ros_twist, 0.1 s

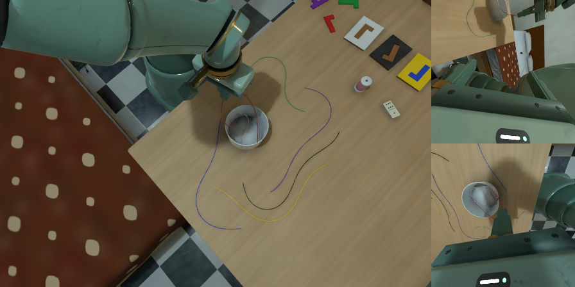R 311 -362 147, 1 0 -100, -94 34 -1, 0. L 372 35 191, -37 -82 -43, -61 -14 78, 110. Camera 387 -608 666, -13 23 -96, 97 23 -8

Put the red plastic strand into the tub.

right_twist: {linear: {x: 0.007, y: -0.184, z: -0.042}, angular: {x: 0.01, y: 0.00, z: 2.04}}
right_gripper: {position: 0.000}
left_twist: {linear: {x: -0.001, y: -0.001, z: 0.000}, angular: {x: 0.00, y: 0.00, z: 0.00}}
left_gripper: {position: 0.110}
